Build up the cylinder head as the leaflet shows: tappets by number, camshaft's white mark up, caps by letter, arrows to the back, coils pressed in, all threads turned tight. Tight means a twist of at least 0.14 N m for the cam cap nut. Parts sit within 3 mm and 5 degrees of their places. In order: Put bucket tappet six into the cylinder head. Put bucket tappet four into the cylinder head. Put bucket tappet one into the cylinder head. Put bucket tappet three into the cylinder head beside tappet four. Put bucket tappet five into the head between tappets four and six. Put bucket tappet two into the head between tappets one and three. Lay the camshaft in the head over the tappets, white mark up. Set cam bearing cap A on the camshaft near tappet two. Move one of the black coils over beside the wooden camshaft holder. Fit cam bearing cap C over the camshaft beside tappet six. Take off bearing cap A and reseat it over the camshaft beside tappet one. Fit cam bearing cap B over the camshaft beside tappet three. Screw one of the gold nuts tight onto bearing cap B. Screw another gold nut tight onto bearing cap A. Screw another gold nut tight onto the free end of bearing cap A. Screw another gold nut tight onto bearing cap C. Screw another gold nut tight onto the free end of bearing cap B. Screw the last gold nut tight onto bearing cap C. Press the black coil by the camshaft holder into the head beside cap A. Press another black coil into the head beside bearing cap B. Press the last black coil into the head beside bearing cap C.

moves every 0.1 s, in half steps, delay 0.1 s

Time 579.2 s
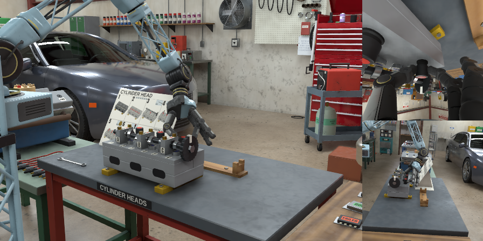C512 R503594598506578437600499510022t500475674i530599675m500520677r470603673e431447622

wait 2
Rt500520493i500499500m500468486r500503498
R502500499t500499500i500499500m500499500r500501500
Ri500501500m500500501
R501498497i500501500m500501500
R501494497t500500499r500501500
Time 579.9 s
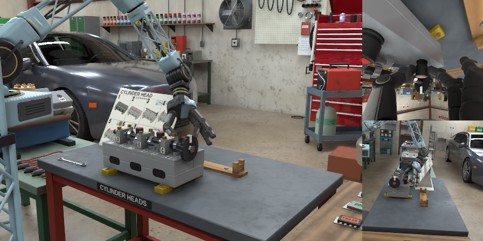C512 R504594598507578437600499510027t500472675i530599675m500522678r470603673e431447622

R499486498i500501499m500501499
R499462498503500501500t500496500i500504497m500506499r500503498
R500438504507500501500t500490501i500514491m500513500r500509494
R497412514520500503500t500484501i500516490m500515500r500516489e455428464
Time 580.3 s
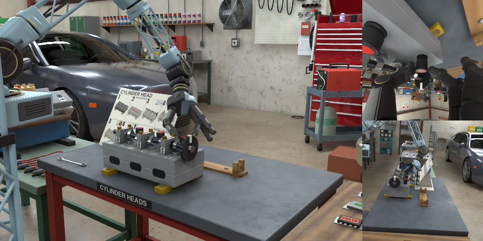C512 R504588598506578438600500510032t500470674i530601673m500526677r470604673e430444620

R495398526532500504500t500489501i500516489m500511501r500513491e436416459
R494394533538500504500t500495501i500513491r500507495e443412435
R496402532538500504500i500509493r500505496
R500418526534500504500t500501500i500506495r500506495
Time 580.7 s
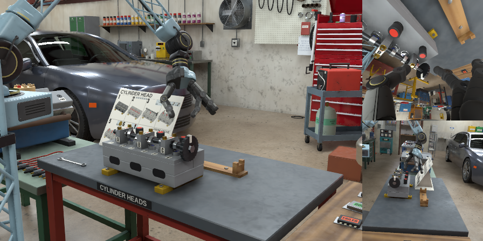C512 R503567605505591458599499510057t500458676i530620661m500538678r470617664e419427610

R499438520526500505500
R498466512514500503500r500505495
R500488504i500501499
Rr500503497
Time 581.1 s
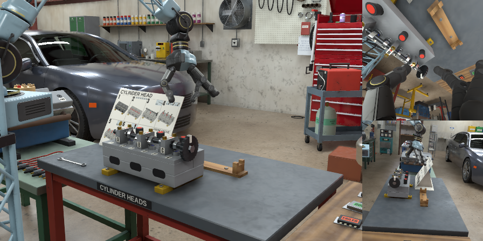C512 R502556608503596473599499510056t500459676i530624657m500539678r470621660e414417597

Rr500505496
hold
hold
Rr500501499
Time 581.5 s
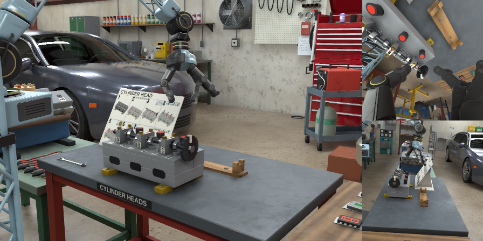C512 R502556609503596473599500510056t500459676i530624657m500539678r470624657e414417596

hold
hold
hold
hold
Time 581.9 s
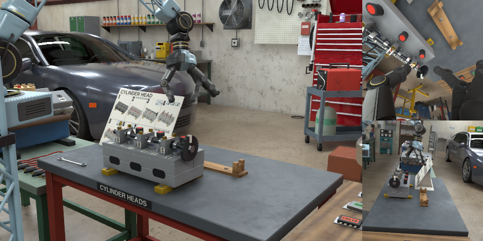C512 R502556609503596473599500510056t500459676i530624657m500539678r470625657e414417596

hold
hold
hold
hold
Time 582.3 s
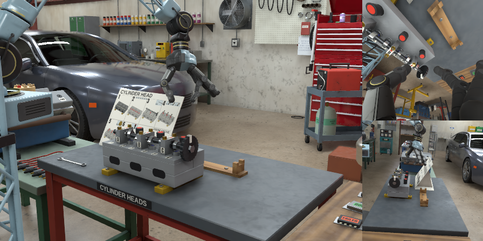C512 R502556609503596473599500510056t500459676i530624657m500539678r470625657e414417596

done
